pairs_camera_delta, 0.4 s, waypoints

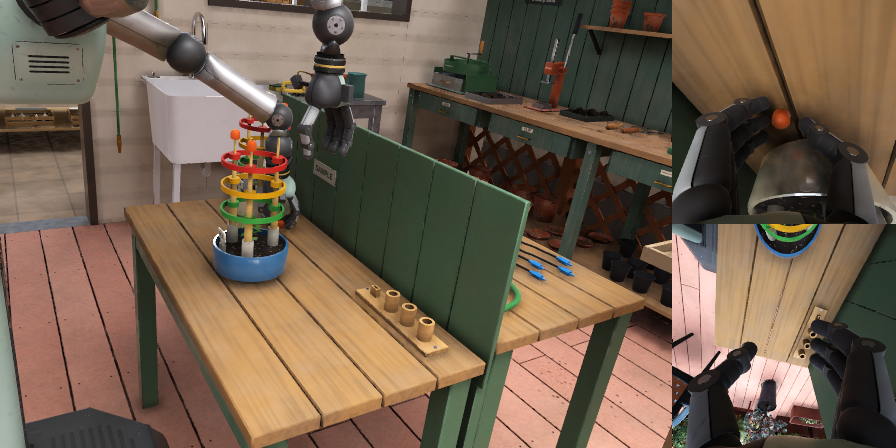R -27 -151 1107, -10 92 38, 61 -24 75, 62, tips 0 -41 145, 23 39 147, 0 39 147, -23 39 147. L -166 -11 1634, -4 86 51, -99 2 -11, 34, tips 0 26 145, 23 -25 146, 0 -25 146, -23 -25 146. Base. Camera 1363, 10 -92 -38

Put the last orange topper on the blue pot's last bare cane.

R: position x=+0 y=+0 z=+0 grip=-1 thumb thumb_x=+0 thumb_y=+0 thumb_z=+0 index index_x=+0 index_y=+0 index_z=+0 middle middle_x=+0 middle_y=+0 middle_z=+0 ring ring_x=+0 ring_y=+0 ring_z=+0 | L: position x=+0 y=+3 z=+1 rotation rx=+0.1 ry=+0.2 rz=-0.1 grip=-10 thumb thumb_x=+0 thumb_y=-6 thumb_z=+0 index index_x=+0 index_y=+6 index_z=+0 middle middle_x=+0 middle_y=+6 middle_z=+0 ring ring_x=+0 ring_y=+7 ring_z=+0 | base forward=+0 left=+0 turn_left=+0.0
